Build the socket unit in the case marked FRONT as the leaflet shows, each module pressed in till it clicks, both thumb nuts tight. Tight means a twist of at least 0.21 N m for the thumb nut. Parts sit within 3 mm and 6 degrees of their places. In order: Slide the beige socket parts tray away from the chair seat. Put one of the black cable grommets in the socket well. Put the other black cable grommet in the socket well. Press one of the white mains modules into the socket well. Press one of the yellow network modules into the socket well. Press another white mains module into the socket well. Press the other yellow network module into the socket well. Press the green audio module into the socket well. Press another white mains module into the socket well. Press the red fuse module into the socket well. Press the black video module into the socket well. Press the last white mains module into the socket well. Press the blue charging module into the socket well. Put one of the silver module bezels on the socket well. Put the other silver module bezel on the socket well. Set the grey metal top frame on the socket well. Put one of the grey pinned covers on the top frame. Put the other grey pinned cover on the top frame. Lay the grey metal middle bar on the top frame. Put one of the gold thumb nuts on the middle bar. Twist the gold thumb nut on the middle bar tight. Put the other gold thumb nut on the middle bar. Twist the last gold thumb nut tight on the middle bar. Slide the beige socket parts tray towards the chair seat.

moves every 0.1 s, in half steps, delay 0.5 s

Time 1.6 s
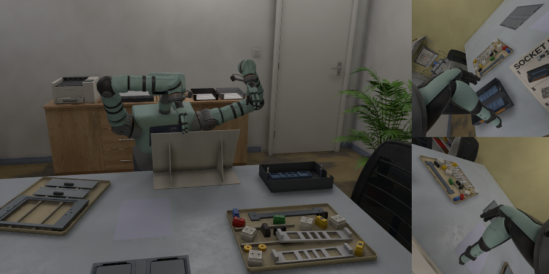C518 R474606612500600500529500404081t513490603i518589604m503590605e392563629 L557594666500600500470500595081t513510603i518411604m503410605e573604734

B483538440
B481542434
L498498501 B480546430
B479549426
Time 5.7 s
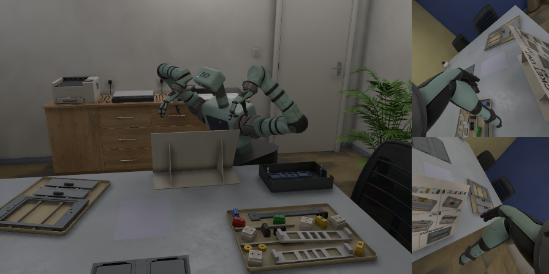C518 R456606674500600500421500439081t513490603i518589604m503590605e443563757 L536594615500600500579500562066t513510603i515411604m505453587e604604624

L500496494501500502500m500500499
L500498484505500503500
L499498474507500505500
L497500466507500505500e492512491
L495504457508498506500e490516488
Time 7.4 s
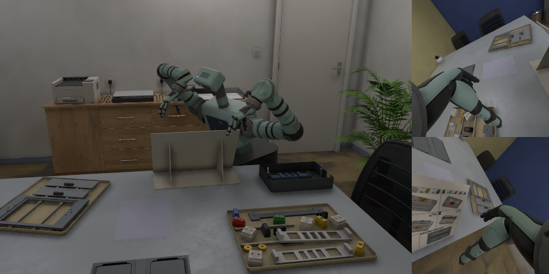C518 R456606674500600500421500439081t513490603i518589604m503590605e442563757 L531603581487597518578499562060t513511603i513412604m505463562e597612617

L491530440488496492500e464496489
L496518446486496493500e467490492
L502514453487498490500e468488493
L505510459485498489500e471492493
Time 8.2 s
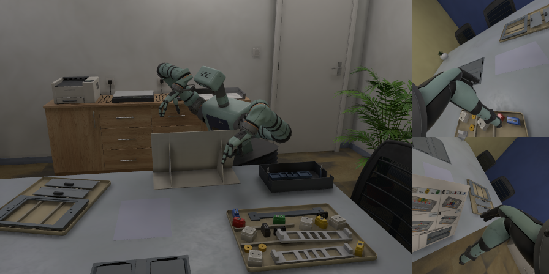C518 R456606674500600500421500439081t513490603i518589604m503590605e443563757 L525619549491599511576500565060t513511603i513412604m505463562e583611611

L502498496e489500496
hold
hold
hold
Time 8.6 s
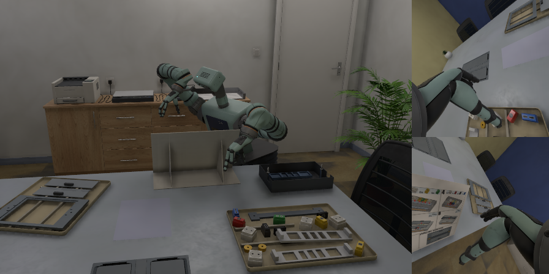C518 R456606674500600500421500439081t513490603i518589604m503590605e443562757 L526621540498600503574500567060t513511603i513412604m505463562e579608610

hold
hold
hold
L501492507
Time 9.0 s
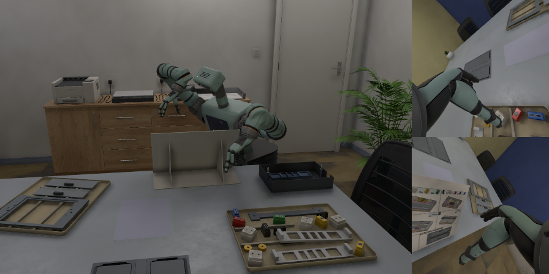C518 R456606673500600500421500439081t513490603i518589604m503590605e443562757 L526621538500600500574500567060t513511603i513412604m505463562e578607610

hold
hold
hold
L499526493t500498501i500503501
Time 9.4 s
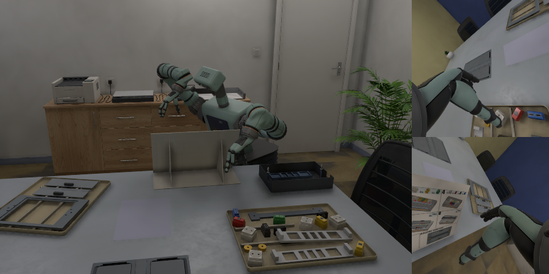C518 R456606674500600500421500439081t513490603i518589604m503590605e443563757 L527621538500600500574500567060t513511603i513412604m505463562e578608610

L497556481t500492501i500508501
L497584471t500489501i500512501
L497602463t500488501i500511500
L496608461
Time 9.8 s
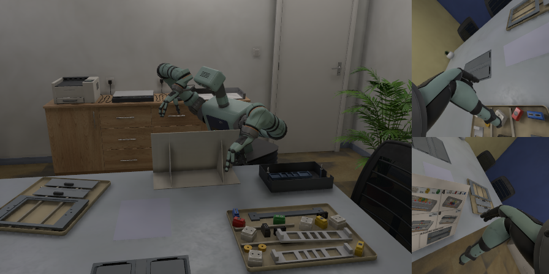C518 R456606674500600500421500439081t513490603i518589604m503590605e443563757 L527621538500600500574500567060t513511603i513412604m505463562e578607610

L497606463t500493499i500506499
L498590470t500496498i500510499
L497568479t500493499i500512500
L498534491t500490500i500512500
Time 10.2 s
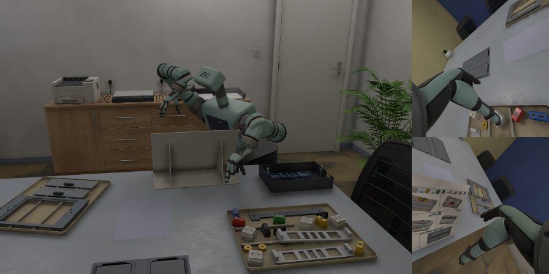C518 R456606674500600500421500439081t513490603i518589604m503590605e443563757 L526633534500600500574500567052t513506604i513420607m505463562e577612609

L500508500499498498500t500489500i500512500
L501496504t500489500i500505500
Lt500490500i500505500
Lt500495500i500501500
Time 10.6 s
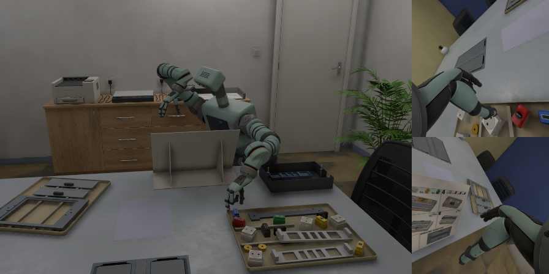C518 R456606674500600500421500439081t513490603i518589604m503590605e443563757 L525656525500600501575500567036t513495605i513430605m505463562e570622607

Lt501489497i502515496m500500499
Lt500499500i500502500m500500501
Lt500495499i500504499m501500500
Lt502478492i503517492m500500498
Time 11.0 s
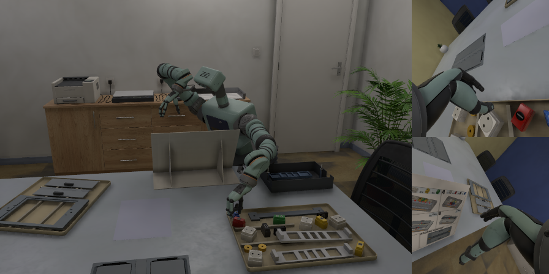C518 R456606674500600500421500439081t513490603i518589604m503590605e443563757 L525661523500600500574500567018t513484605i513444605m505463562e566624607

Lt499501501i499497501m499500500
Lt500495499i501504499m499500500
Lt499508503i498489504m500500501
Li499493502
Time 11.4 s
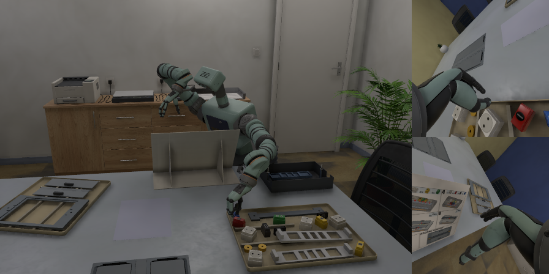C518 R456606674500600500421500439081t513490603i518589604m503590605e443563757 L525661523500600500574500567004t514475603i514452604m505463562e566624607

hold
hold
hold
L502494506
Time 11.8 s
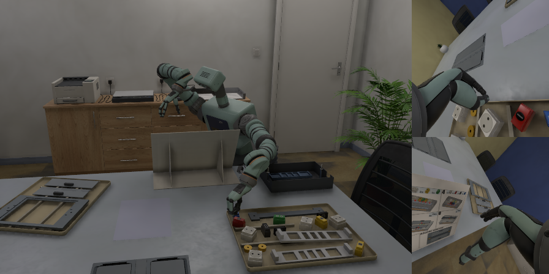C518 R456606674500600500421500439081t513490603i518589604m503590605e443563757 L525661523500600500574500567000t513470603i514454604m505463562e566624607

hold
hold
hold
L500526513
L498556520
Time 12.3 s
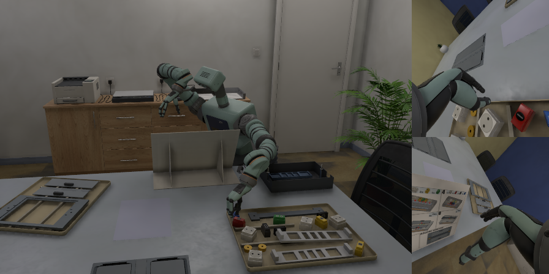C518 R456606674500600500421500439081t513490603i518589604m503590605e443563757 L525661523500600500574500567006t513474605i513447606m505463562e566624607

L500558518
L500548513e508518501
L499538508
L500530506
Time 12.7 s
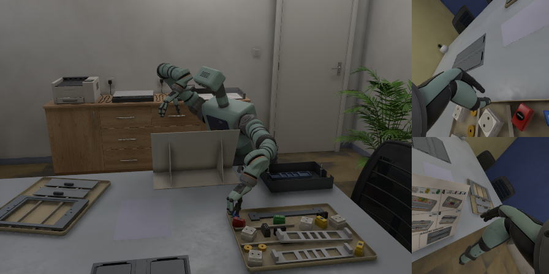C518 R456606674500600500421500439081t513490603i518589604m503590605e443563757 L525661524500600500574500567007t513474605i513447606m505463562e567624607

L501514504
L504504505500502500500
hold
L500504503
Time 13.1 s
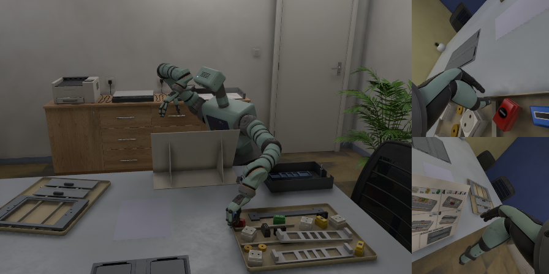C518 R456606674500600500421500439081t513490603i518589604m503590605e443563757 L525675526500600500574500567007t513474605i513447606m505463562e573629607

Lt499502500
L500498503t499502500
L500492500
L504490486t499503501
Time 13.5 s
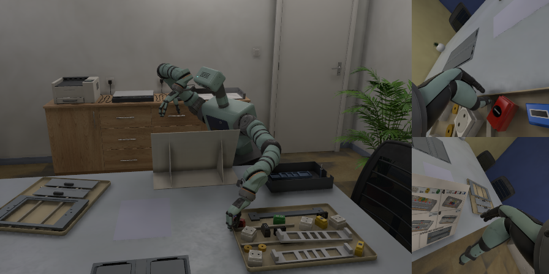C518 R456606674500600500421500439081t513490603i518589604m503590605e443563757 L525677526500600500574500567005t513473604i513447606m505463562e572630607

L506492476t500501501
L502500487
L500506500t500499500
L501504504
hold
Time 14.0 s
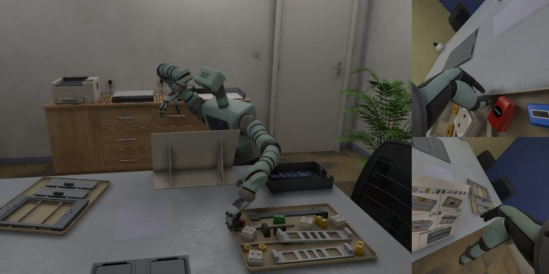C518 R456606674500600500421500439081t513490603i518589604m503590605e443563757 L525677526500600500575499567007t513474604i513447606m505463562e572630607

hold
hold
hold
hold
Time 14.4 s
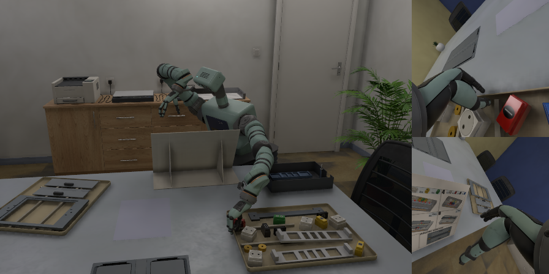C518 R456606674500600500421500439081t513490603i518589604m503590605e443563757 L525678522500600501575500567008t512475605i513447606m505463562e562631607

Lt500494500i500506500
L499496508
Lt500494500i501506500
Lt500494499i501507499
Lt500494499i501506499
Lt501492497i501508497
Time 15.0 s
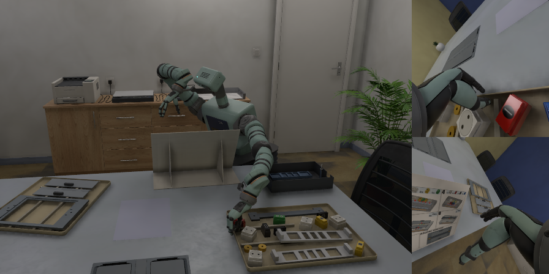C518 R456606674500600500421500439081t513490603i518589604m503590605e443563757 L525678522500600500575500567007t512475605i513447606m505463562e562631607

Lt503481492i504519491m500500498
L502496509t505471484i506528483m500500497
L508494519500504500500t505469482i506529481
L514494535500508500500t506470483m500500497
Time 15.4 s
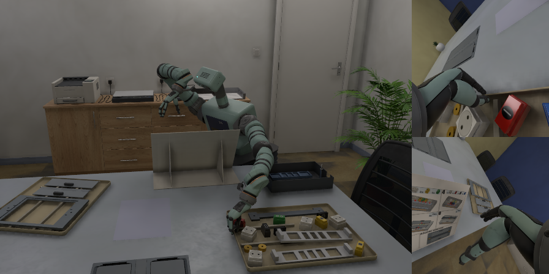C518 R456606674500600500421500439081t513490603i518589604m503590605e443563757 L525678522500600500575500567000t512469605i514453606m505463562e563631607

L519492550500512500500t508473485i507529481m500500497
L521492561500516500500i506529481
L519492565500518500500m500500497
L516492565500518500500
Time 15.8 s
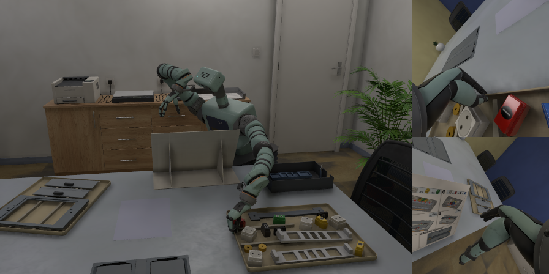C518 R456606674500600500421500439081t513490603i518589604m503590605e443563757 L525679523500600500575500566000t510465603i514456605m505463560e564632607

L511492565501518502500
L505492564503520500500t511474485m500500498
L499492567503520500500
L496492566502518499500
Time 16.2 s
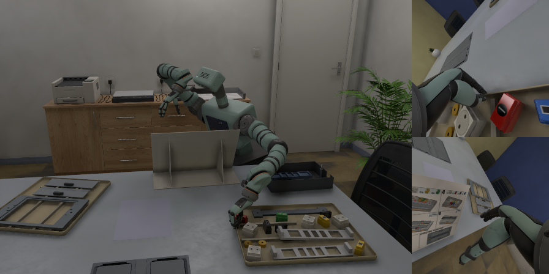C518 R456606674500600500421500439081t513490603i518589604m503590605e443563757 L528679532500600499581500559000t508463603i514456605m505463557e580630609

L496492556502514499500t512473485m500499498
L496492545501512502500
L498492528t513472484i506527482
hold
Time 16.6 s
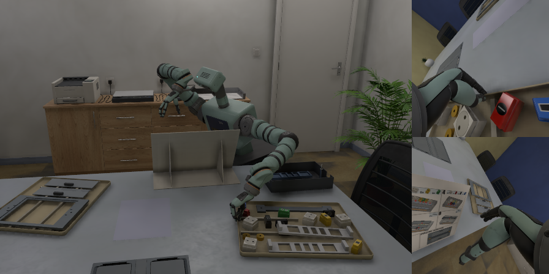C518 R456606673500600500421500439081t513490603i518589604m503590605e443563757 L530679545500600499588500547000t508463603i514457605m505463555e592623613

hold
hold
L486492515500508500500t514471483i506527483
L470492526499514498500
